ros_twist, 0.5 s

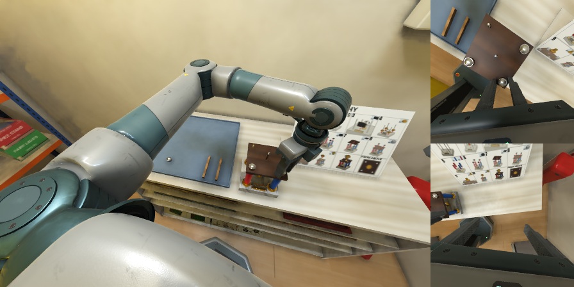R 527 -372 355, 0 0 -100, 0 -100 0, 128. L 460 -53 170, 1 0 -100, 83 -56 0, 35. Head 28 49. Camera 125 34 608, 58 31 -75, 47 -88 0

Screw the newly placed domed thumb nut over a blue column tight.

right_twist: {linear: {x: 0.000, y: 0.000, z: 0.000}, angular: {x: 0.00, y: 0.00, z: 0.00}}
right_gripper: {position: 0.128}
left_twist: {linear: {x: 0.001, y: -0.001, z: 0.000}, angular: {x: -0.01, y: 0.01, z: 2.06}}
left_gripper: {position: 0.034}
head: {pan: 0.00, tilt: 0.00}
